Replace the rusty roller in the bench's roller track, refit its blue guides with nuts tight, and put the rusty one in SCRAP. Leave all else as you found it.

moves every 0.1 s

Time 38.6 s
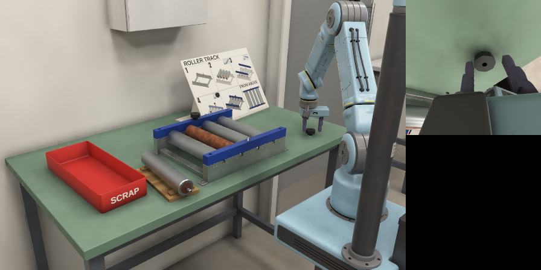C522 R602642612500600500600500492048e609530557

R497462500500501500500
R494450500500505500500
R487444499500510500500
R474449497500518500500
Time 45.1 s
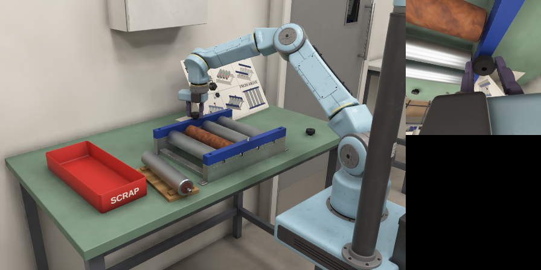C522 R499622595499600500407499537041e571549564

R499501494500528500500e489490484
R497500493500543500500e483486476
R494498493500550501500
R493500496500552501500
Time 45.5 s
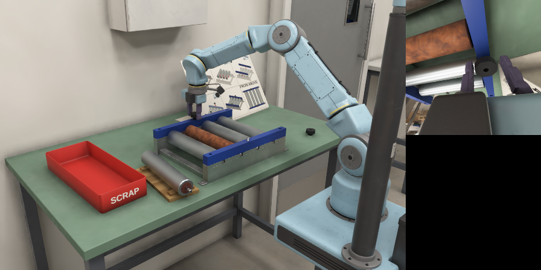C522 R497623593500600500448500585044e566545557

R492500497501553500500
R491499497501552500500
R491499500500553501500
R491500502500554501500
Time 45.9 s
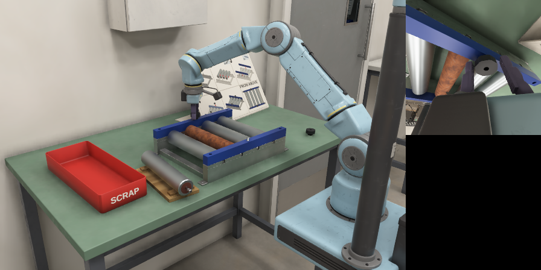C522 R493622592500600500525500597044e560545552

R491501504501555500500
R492500505501555500500
R494500507501555501500
R495500508500555501500
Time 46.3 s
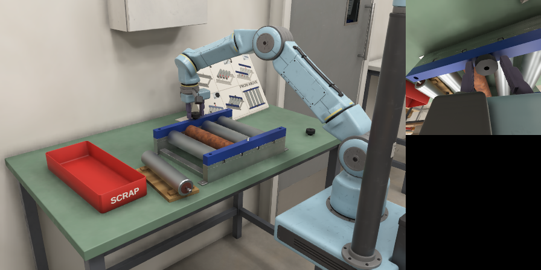C522 R490622594500600500583500556044e554547548

R496500509500555501500
R498500510500555501500
R501500510501555501500
R503500510501555500500e494504498
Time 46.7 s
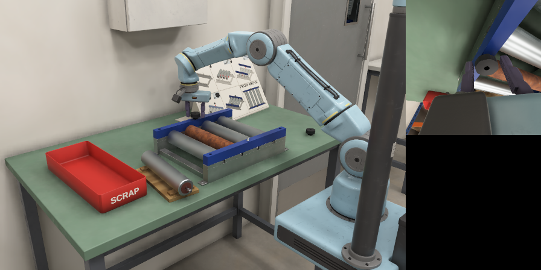C522 R489623599500600501594500467044e549549546

R505500508500555500500
R507500508500555501500
R508500506501556501500
R509500504500556501500
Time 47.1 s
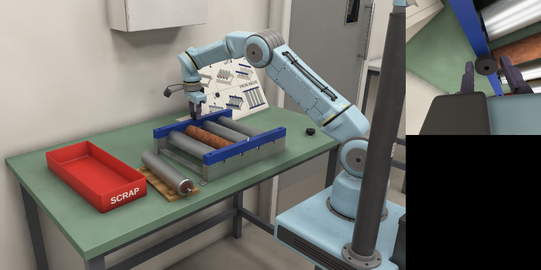C522 R492623601500600500547500412044e547550544

R509500502500554501500
R510500501500555500500
R509500497500555500500
R508500495501555500500
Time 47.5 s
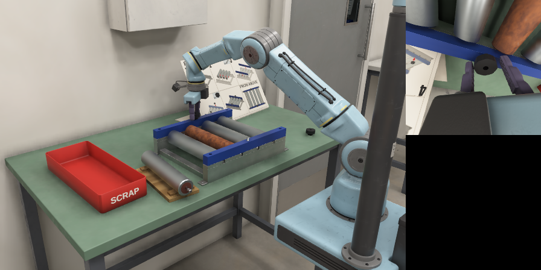C522 R496623601500600500458500409044e545549540

R506500495501541500500
R503500498500518501500
R501500500500504501500
hold
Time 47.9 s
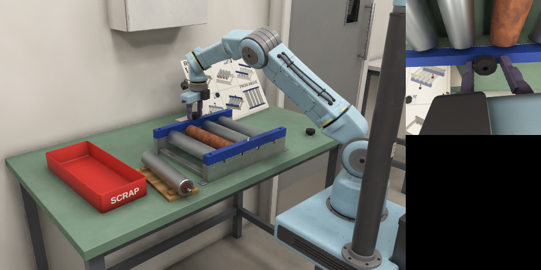C522 R497623601500600500435500424044e544548536

R499500499500499500460
R499500500500496500460
R498500500500492499460
R496500501500477499464
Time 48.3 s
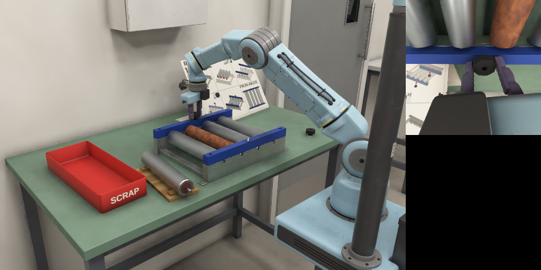C522 R497623601500600500443500418035e544548536

R494500502500457500500
R492500502500446500500
R491500501500443499500
R491500499499444499500
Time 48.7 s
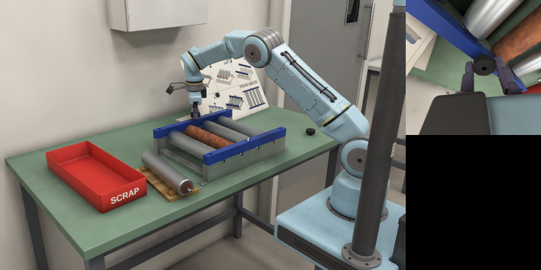C522 R493622601500600500519500402035e546549541

R492500497499444499500
R493500495499444499500
R493500494499443499500
R495500493499442499500e509500510
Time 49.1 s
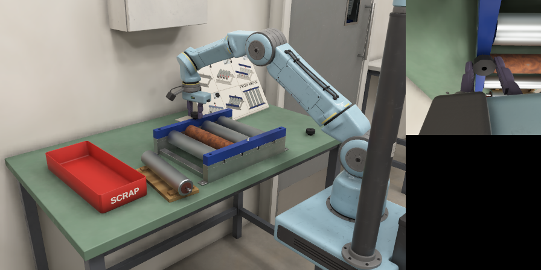C522 R491622599500600501586501450035e549549545

R496500492499442499500e510498510
R498500492499442498500e509498508
R500500491499441498500
R502500492499441498500
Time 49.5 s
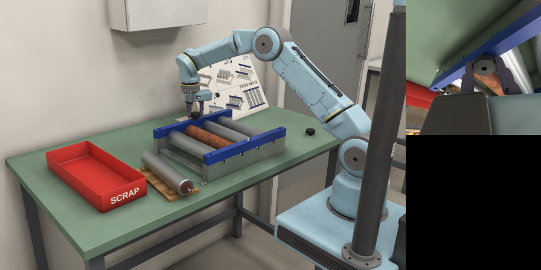C522 R490622595499600500594501533035e553547548

R503500493500443498500
R505501494500443498500
R506501495500444498500
R507501497500445498500
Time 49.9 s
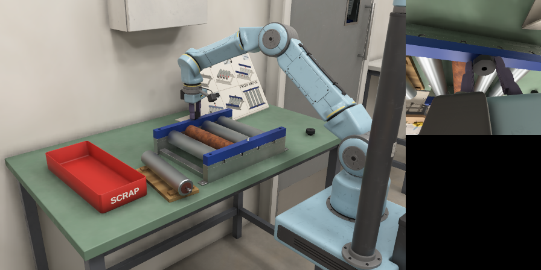C522 R493622593499600499538501593035e558545551

R507501499500446499500
R507501500500446499500
R506501502500446499500
R506501503500447499500e512503512
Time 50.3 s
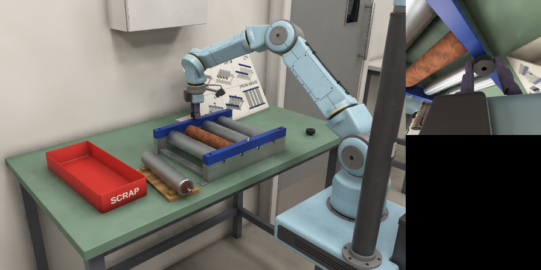C522 R496622593500600500460500591035e564545555

R505501504500448499500e511505513
R504501505500448499500
R503501506500449499500
R501501507499448499500
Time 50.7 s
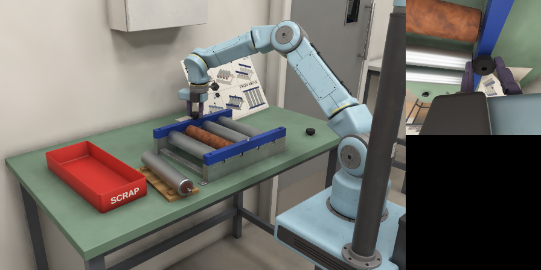C522 R499622595499600500407499537035e568546560

R500501506499455498500
R499501504499474499500
hold
R498501500500499499500
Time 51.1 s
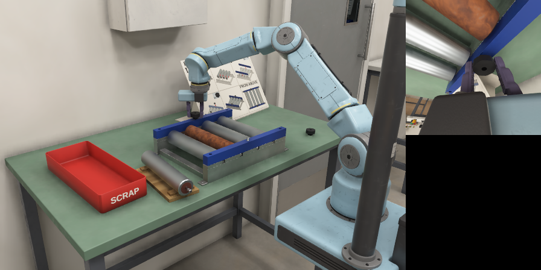C522 R499622597499600500400499505035e570548562

hold
hold
R500501499500505499510
R501501497500513499500
R500501495500528500500
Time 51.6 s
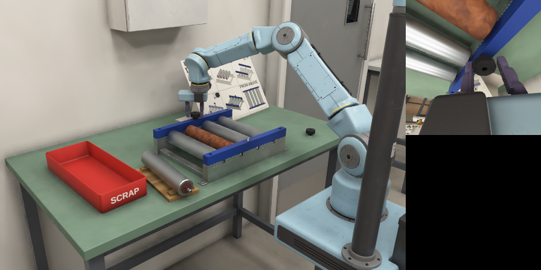C522 R499622596500600500401500513044e570547562

R498501493500542501500
R497500493500549500500
R495500492500551500500
R493500494501552501500e491497491
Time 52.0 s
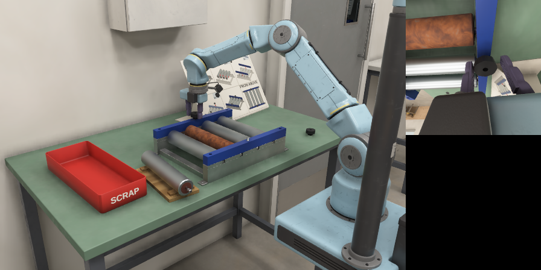C522 R497622593500600499432500573045e566545557

R493500496501552501500
R492500497501552500500
R490499498500553500500
R490499500500555501500
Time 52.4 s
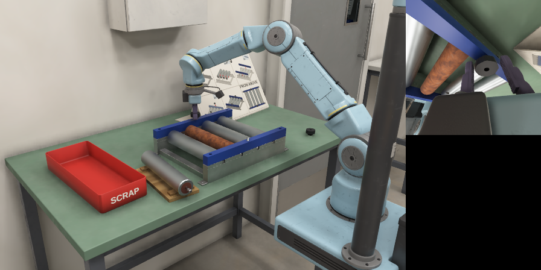C522 R494622592500600500504500600045e561545553

R492500503501555501500
R491500505501555501500
R492500506500556501500
R494500508500557501500
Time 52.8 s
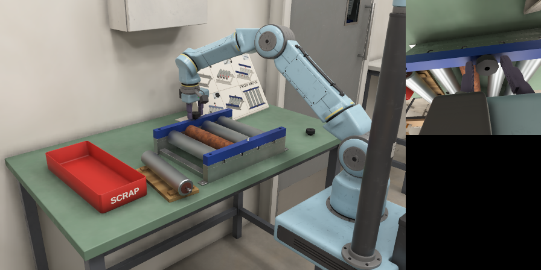C522 R490622594500600500577500564045e555546549

R496500509500556500500
R498501510500557500500
R500500511501558500500
R503499510501559501500e494503497
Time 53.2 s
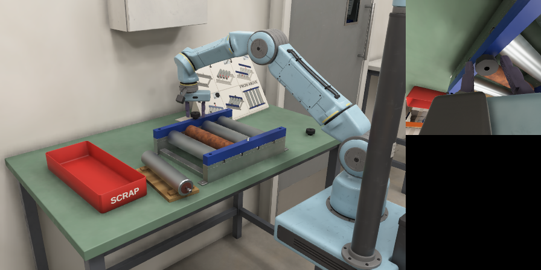C522 R489622598500600500599500483045e550549547

R504500509501558501500e496502498
R507501509500556501500
R507500506500556501500
R509500505500557500500
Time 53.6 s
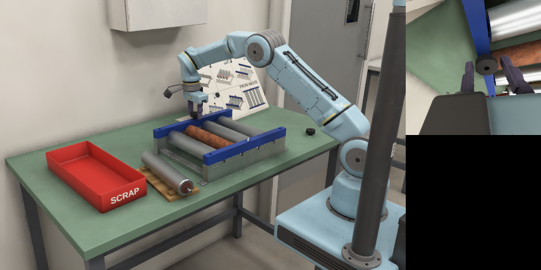C522 R491622601500600500552500414045e548550545

R510500503500557500500
R510500501501556501500
R510499498501555501500
R509500495500555500500
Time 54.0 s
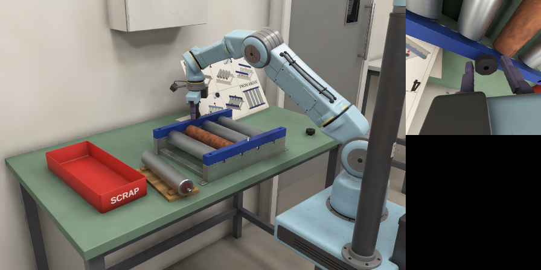C522 R496622602500600500469500405045e545548540

R506500495500547500500
R503500496501526500500
R501500499501508500500
R500500500500501500500
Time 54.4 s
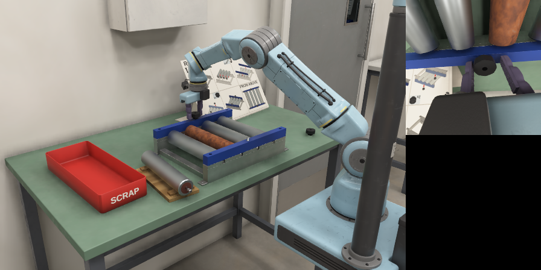C522 R497622600500600500432500427045e543548536

hold
hold
R499500500500495500460
R498500501500487500460
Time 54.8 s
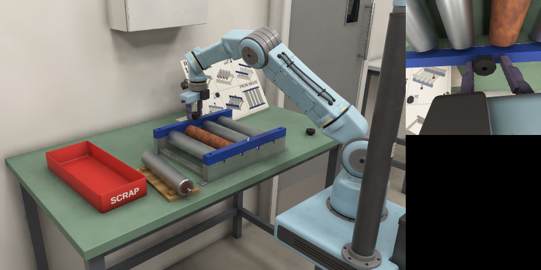C522 R497622600500600500436500424041e544548536

R495500502500469500460
R493500503500453500464
R491500502499445500500
R491500500499443499500
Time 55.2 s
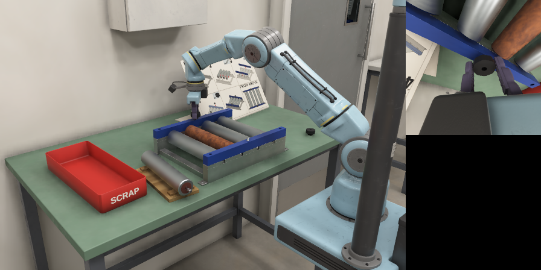C522 R494622601500600500500500400035e546548540

R491500498500443499500
R491500497499444499500
R492500495499444499500
R493500494499445499500
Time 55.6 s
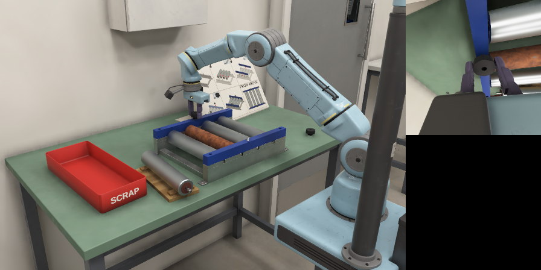C522 R491622600500600501567501426035e548549544

R495500493499444499500e509499510
R496500492499443499500
R498500491499443499500
R500500491499443498500
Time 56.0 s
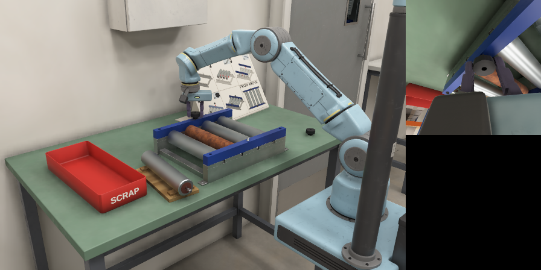C522 R490622597499600500599501511035e552547548

R502500492499443498500
R503500492500444498500
R505500494500444498500
R506501495500444498500
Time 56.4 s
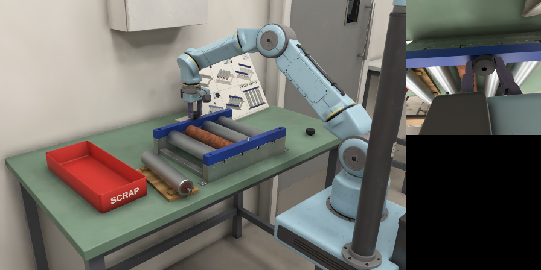C522 R491622594499600499566501575034e557546550

R507501496500444498500
R507501498500445499500
R507501500500446499500e514500511
R507501502500446499500
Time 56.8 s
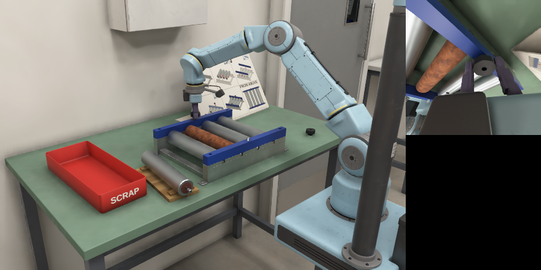C522 R495622593500600500479500598034e562545554

R506501503500447499500
R505501504500447499500
R504501505500447499500
R503501506499449499500
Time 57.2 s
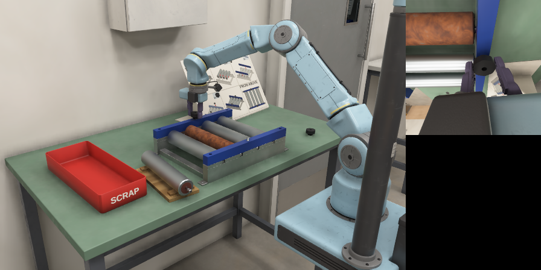C522 R498622595500600500416499554034e567545558

R501501507499450499500
R500501507499455499500
R499501504499473499500
R498501501500491499500
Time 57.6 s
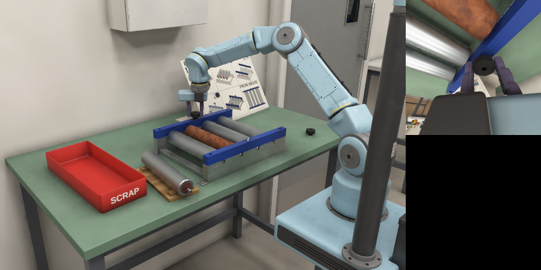C522 R499622597499600500400499505034e570547562

R498501500500499499500
hold
R499501500500502499510
R500501499500506499500
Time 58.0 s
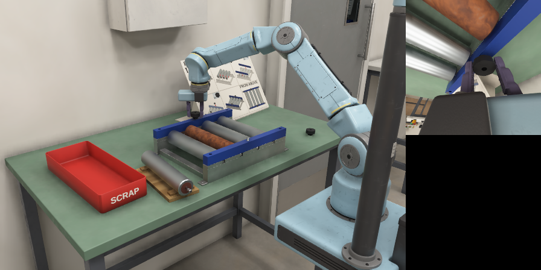C522 R499622597499600500400499506037e570547562

R501501498500514499500e500500499
R500501494500529500500
R498501492500543500500
R496500492501550501500
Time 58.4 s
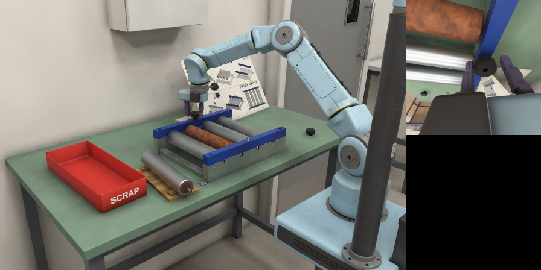C522 R498622594500600500415500552045e569546560

R495500493501551501500
R494500494500551501500
R492499496500553501500
R491499497500553500500
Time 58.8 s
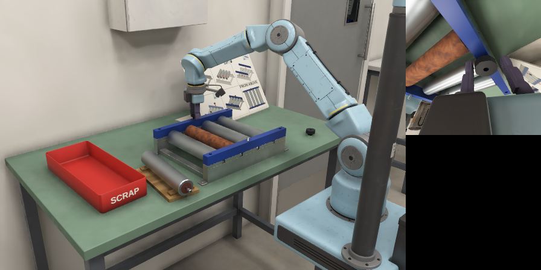C522 R495622592500600500476500597045e564544555

R491500499501554500500
R490501501501554501500
R491500503501554501500
R492499505500555501500e487506496
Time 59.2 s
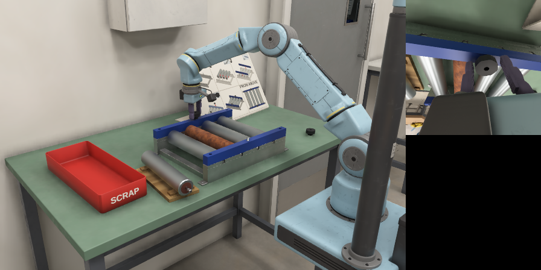C522 R491622593500600500555500584045e558545550

R492500507500556501500e488507497
R494500508500556501500
R496500508500557500500
R498500510500559500500
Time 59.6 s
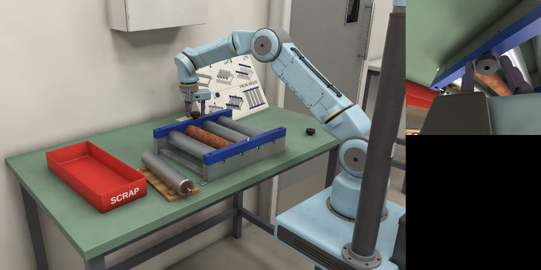C522 R489622596500600500599500513045e553548548

R500500511501559501500
R503500510501558501500
R505500509500558501500
R506500508500557500500
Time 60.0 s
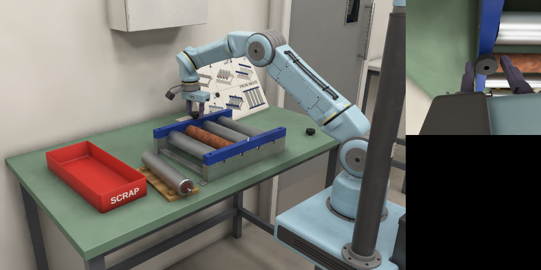C522 R490622600500600500574500432045e549550546

R508500506500556500500
R509500505501556501500
R510500503501557501500
R510500500500556501500e498495491
